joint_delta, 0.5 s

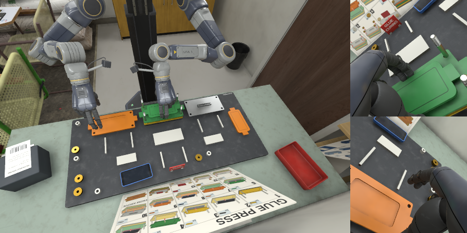R joints 75 57 -81 120 41 -81 34, 455 -264 95, 2 0 -100, 100 0 2, 96, tips 15 -10 124, 24 104 125, 6 105 126, -10 40 66, -22 39 60. L joints 17 61 -84 104 25 -94 76, 464 -2 63, 2 0 -100, -100 1 -2, 64, tips 15 -3 124, 24 -82 126, 7 -82 125, -9 -42 56, -22 -41 51. Torso joints 545. Base. Camera 870 -79 654, -51 18 -84, 25 97 5

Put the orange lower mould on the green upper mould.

R499501502500501499500500t500499500i500500500m500500500l500500500 L497515504503515494504509t500500500i500492500m500492500r500501506l501501505 T499 B500500500
